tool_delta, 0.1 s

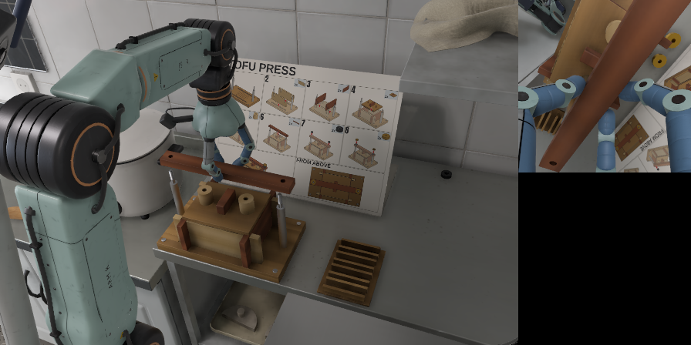R -117 581 751, -2 100 -1, 39 2 92, 32, tips 0 -29 146, 17 13 144, -18 13 144. Base. Camera 774, -5 63 78, 100 9 0

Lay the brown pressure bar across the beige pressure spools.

R505499503503500500485t500510496i497495498m504495498 B500500500
